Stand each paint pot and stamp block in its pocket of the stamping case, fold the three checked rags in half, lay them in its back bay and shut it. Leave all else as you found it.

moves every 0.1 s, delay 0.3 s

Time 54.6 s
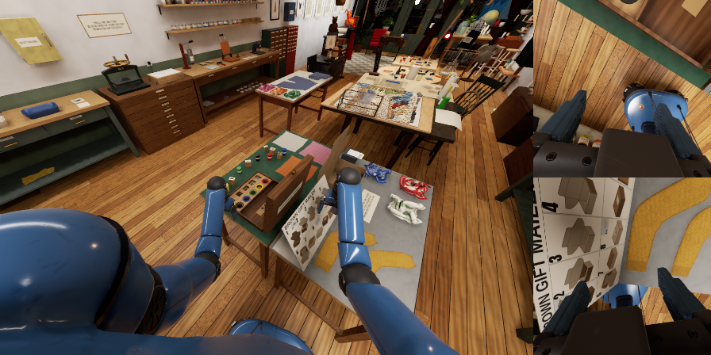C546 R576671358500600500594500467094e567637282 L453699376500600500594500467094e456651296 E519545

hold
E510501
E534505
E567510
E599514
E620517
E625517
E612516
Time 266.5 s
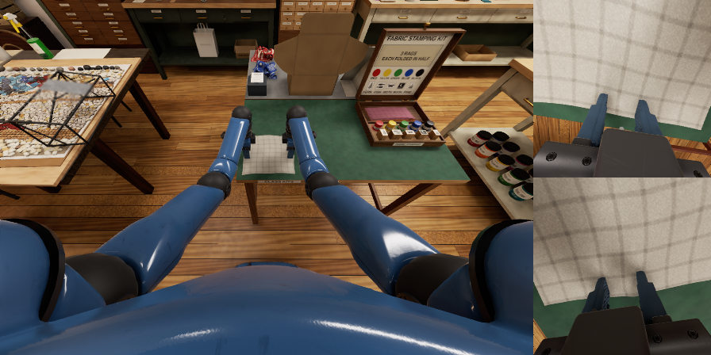C558 R535676393500600500500500600039e547621314 L482676393500600500500500400040e465621315 E500558

hold
R500502500500500500500
R500502500500500500494 L500501501500500500495
hold
L500501500500500500497
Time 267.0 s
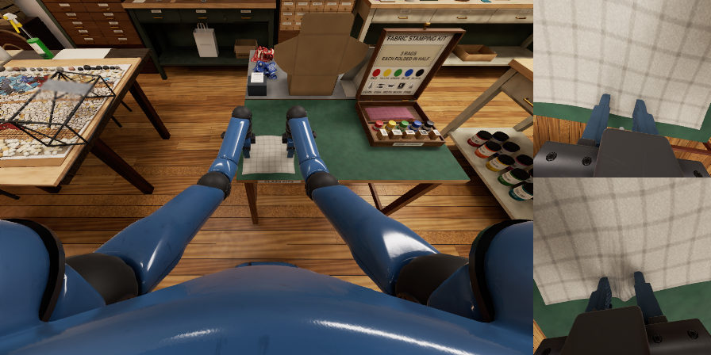C558 R535676393500600500500500600034e547621315 L482676393500600500500500400033e465621316 E500558

hold
hold
R500502500500500500494 L500501500500500500496
hold
hold
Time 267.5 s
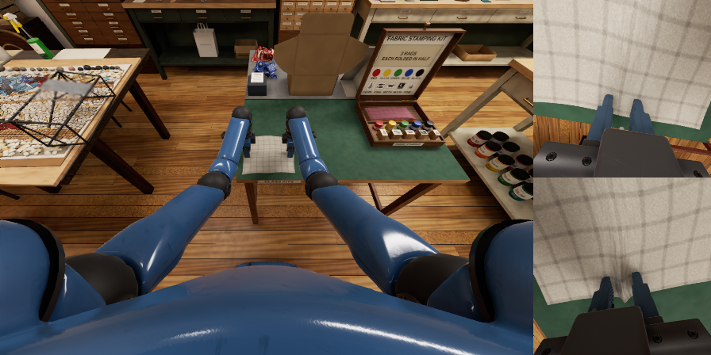C558 R535676393500600500500500600028e547621314 L482676393500600500500500400026e465621315 E500558

R500502500500500500494 L500501501500500500495
hold
L500501500500500500497
hold
hold
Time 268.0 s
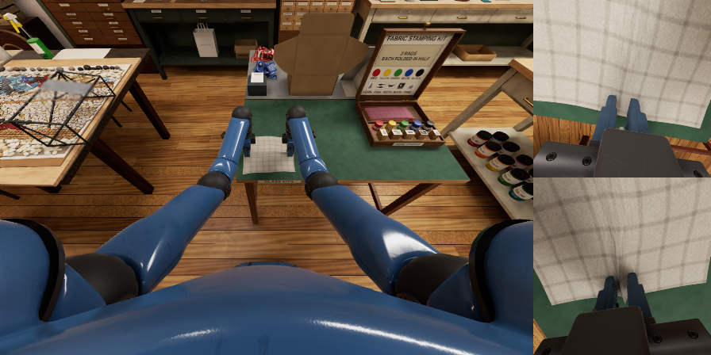C558 R535676393500600500500500600017e547621314 L482676393500600500500500400018e465621316 E500558

R500502500500500500494 L500501501500500500496
hold
R500502500500500500497
hold
R500502501500500500497 L500501500500500500497
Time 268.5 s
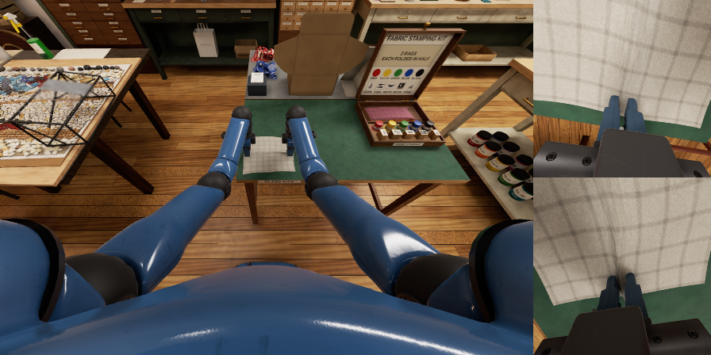C558 R535676393500600500500500600012e547621314 L482676393500600500500500400011e465621316 E500558

L500502500500500500497
R500502500500500500505 L500502501500500500497
hold
L500501500500500500508
hold
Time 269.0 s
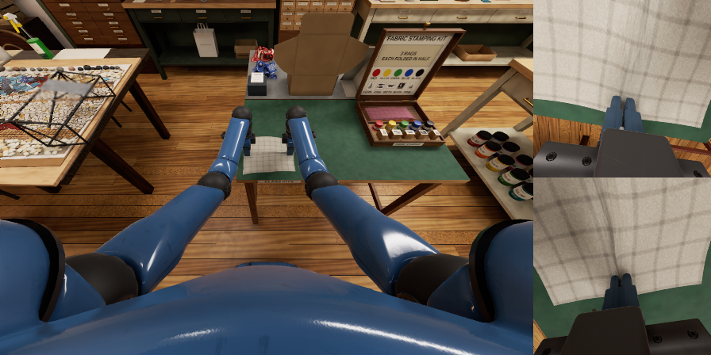C558 R535676393500600500500500600003e547621315 L482676394500600500500500400001e465621316 E500558

hold
hold
R500502500499500501495 L500502500500500500495
hold
R500502500500500500500
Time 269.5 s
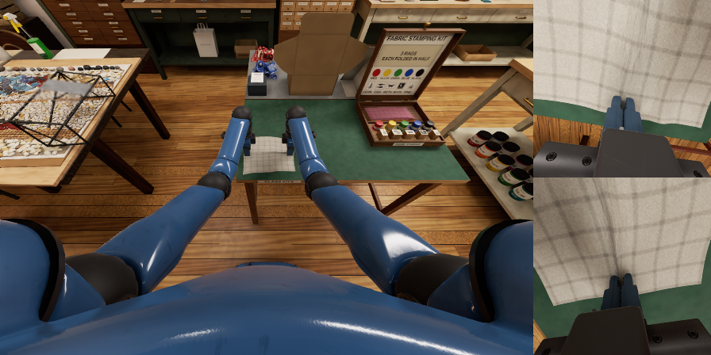C558 R535676393500600501500499600006e547621314 L482676393500600501500501400006e465621315 E500558

hold
hold
hold
hold
hold
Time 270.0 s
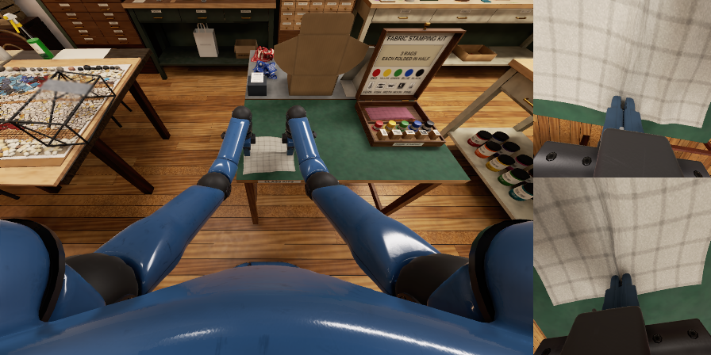C558 R535676393500600500500500600003e547621315 L482676393500600501500501400006e465621315 E500558

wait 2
L500499501
L500497501499500499510
L500494501
L500492500499500500523
L500493500
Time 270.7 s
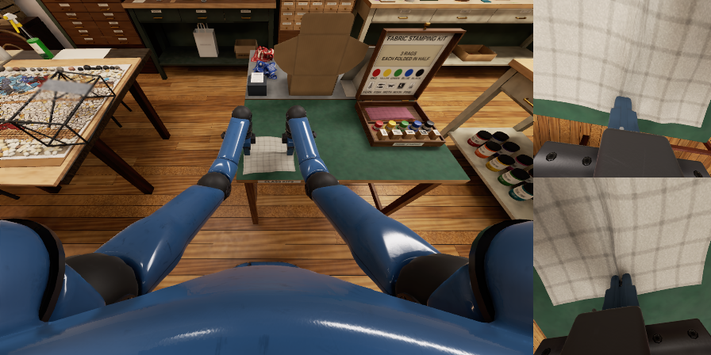C558 R535676393500600500500500600003e547621314 L482676393500600500500500400000e465621316 E500558

L500495501500500500537
L500496501
L500496500500500500524
L500497500
L500498500
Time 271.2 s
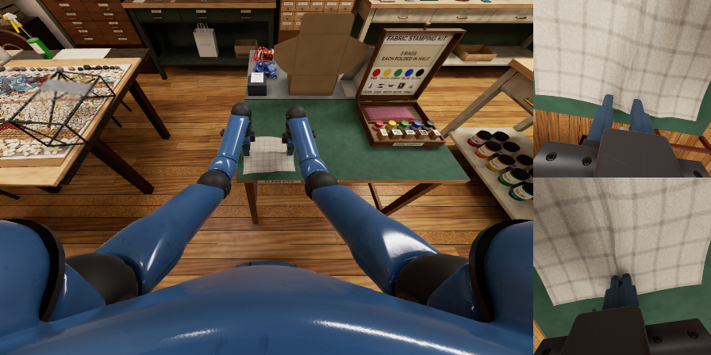C558 R535676393500600500500500600003e547621314 L482673393500600499500499400037e465620316 E500558

L500498500
L500498500
hold
hold
hold
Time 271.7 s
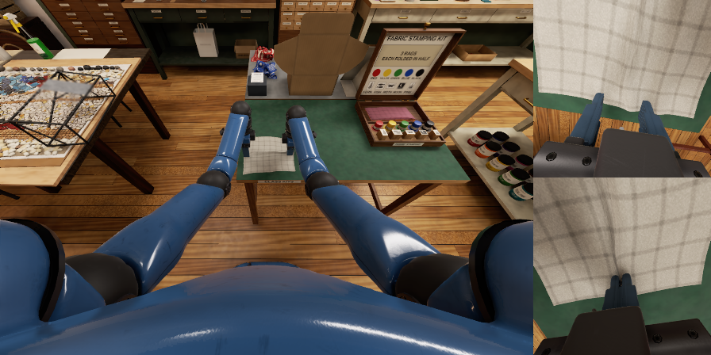C558 R535676393500600500500500600003e547621314 L482671393500600499500499400050e465620316 E500558

hold
L500500501
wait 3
L501503500
L502506500
L502508500501500500500
L502509500
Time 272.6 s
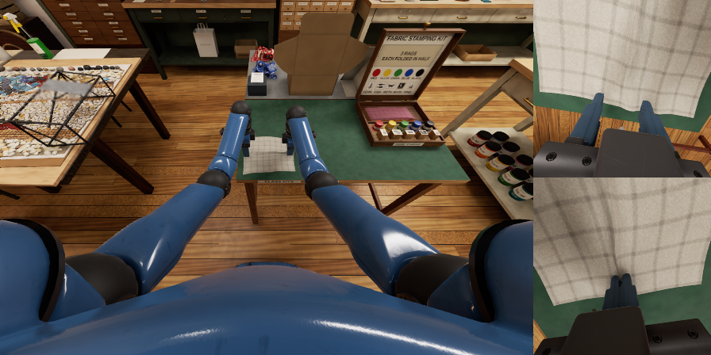C558 R535676393500600500500500600003e547621315 L482672394500600499500499400050e465620316 E500558

L502508500
L501507500
L500505500
L500504500
hold
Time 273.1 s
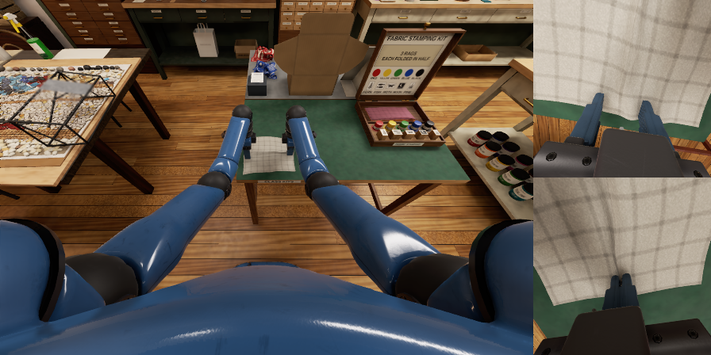C558 R535676393500600500500500600003e547621314 L483676393500600500500500400050e465620315 E500558

L500502500500500500492
hold
hold
hold
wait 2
L500502500500500500490
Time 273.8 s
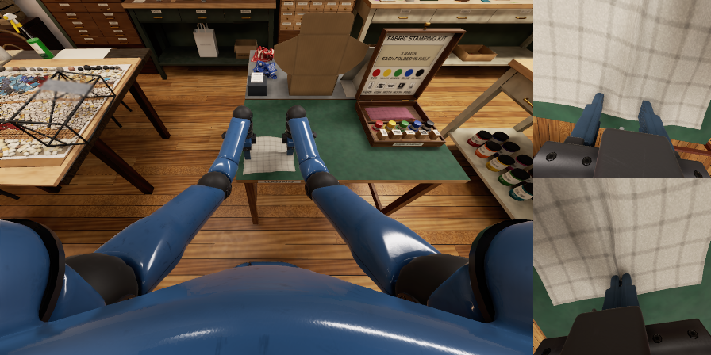C558 R535676393500600500500500600003e547621315 L483676393500600500500500400042e465621316 E500558

hold
hold
hold
L500502500500500500492
hold
hold
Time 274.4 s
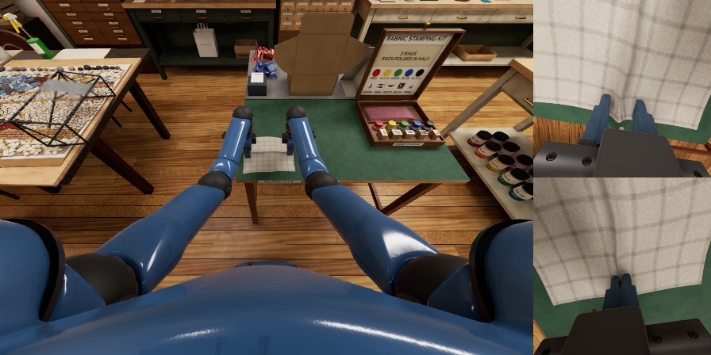C558 R535676393500600500500500600003e547621315 L483676393500600500500500400033e465621316 E500558

hold
L500502500500500500491
hold
hold
hold
L500502501500501500492
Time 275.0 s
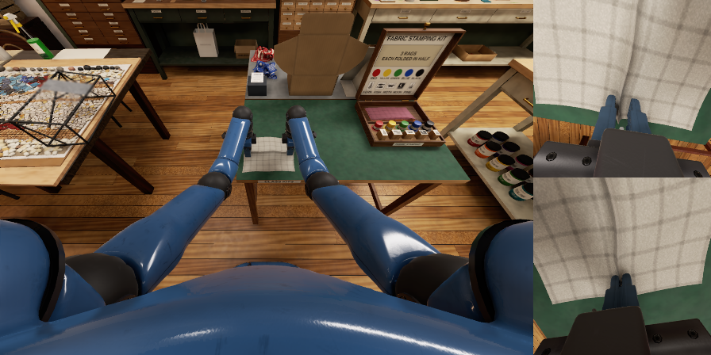C558 R535676393500600500500500600003e547621315 L483676393500600501500501400017e466621315 E500558

hold
hold
hold
L500502500500500500495
hold
hold
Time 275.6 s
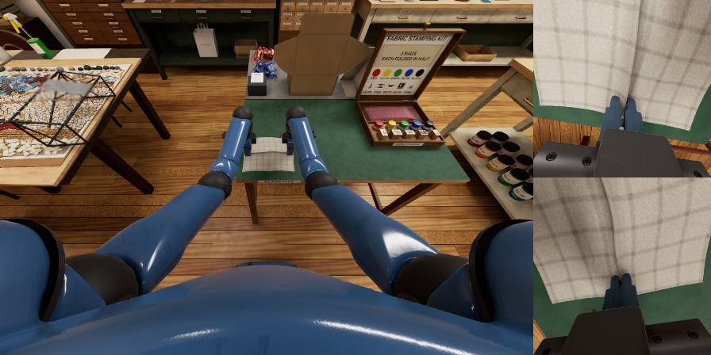C558 R535676394500600500500500600003e547621315 L483676394500600501499501400008e466621316 E500558

hold
hold
L500502500499500499490
hold
L500502500500500500500
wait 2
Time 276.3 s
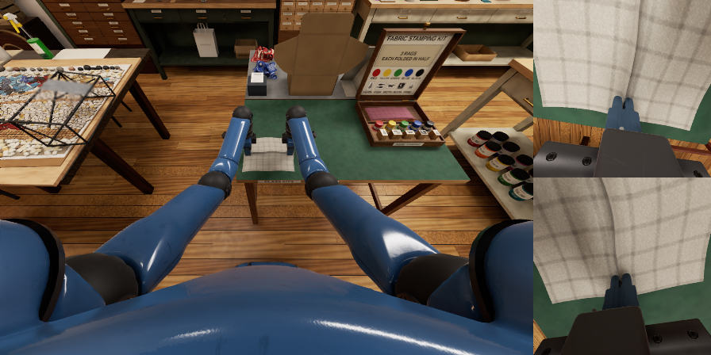C558 R535676393500600500500500600003e547621315 L483676394501600500499500400002e465620316 E500558

R500499500 L500499500
R500495500 L500495499
R500489500501500500500 L500488500501499500500
R500482500 L499482500
R500479499501501500500 L499479499501500500500
R501478499502501500500 L500478499501500500500
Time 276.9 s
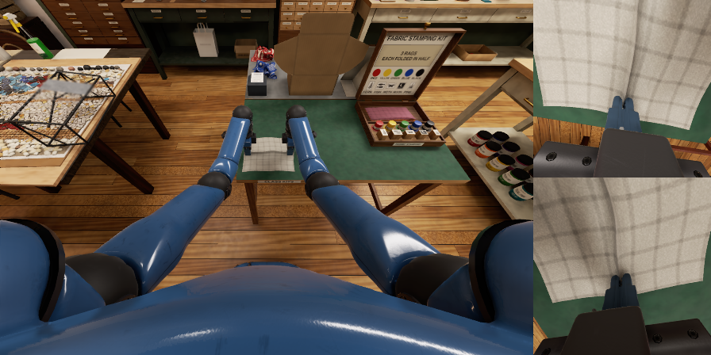C558 R535675393500600500500500600003e547621314 L483675393500600501500501400002e465621315 E500558

R501478500502500500500 L500478500502500500500
R500478501503500500500 L499478501503500501500
R500476502505500500500 L499476501505500501500
R500475502507500500500 L499474502507500500500
R500474503508500500500 L499474503509500500500
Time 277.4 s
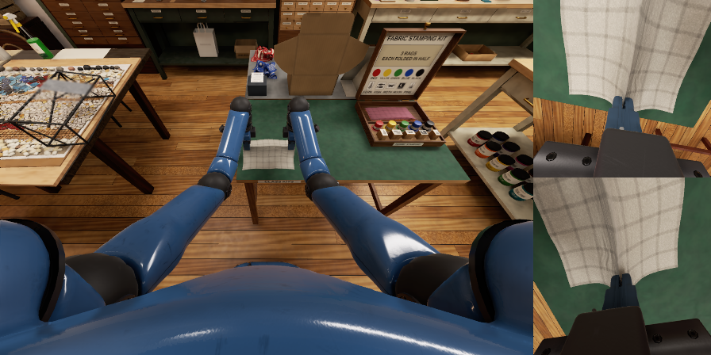C558 R535663393500600504500496600003e547621314 L482663393500600504500504400002e466621315 E500558

R499473504509500500500 L498473504509500500500
R499474506509500500500 L498474506509501500500
R498475508508501500500 L497475509508501500500
R498475511508501500500 L496476512508500501500
R497475512508500500500 L496475514508500501500
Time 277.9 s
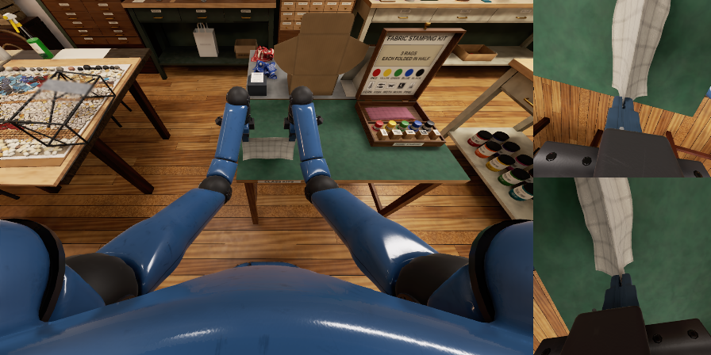C558 R535649395500598518501482598003e547623312 L482649395500598518500518402002e465623313 E500558

R497476512508500500500 L497476514508500500500
R498479512508501499500 L496478512508500500500
R498484509506501499500 L497484509506501500500
R499489505504500500500 L498489506504500500500
R500494503
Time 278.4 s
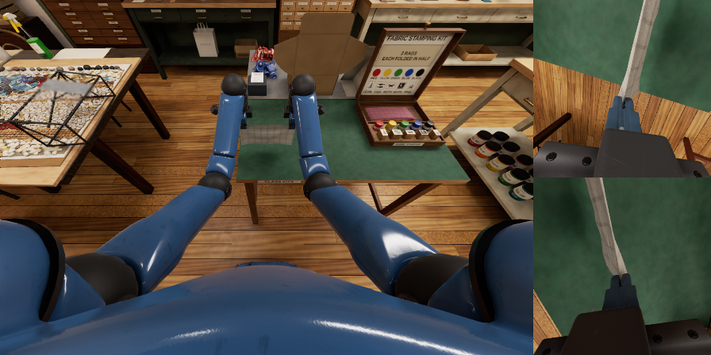C558 R533636401500594533501467594003e545620314 L480636402500594533499533406002e465620315 E500558

hold
L499500500
hold
hold
hold
